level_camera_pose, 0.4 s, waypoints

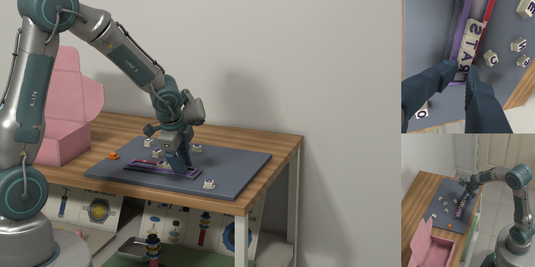R -57 692 1671, 17 91 37, 37 -41 84, 20. Base. Camera 739, -1 34 94, 100 2 0
R486673668517591537537459584020 B500500500

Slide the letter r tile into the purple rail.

R486673668517591537537459584035
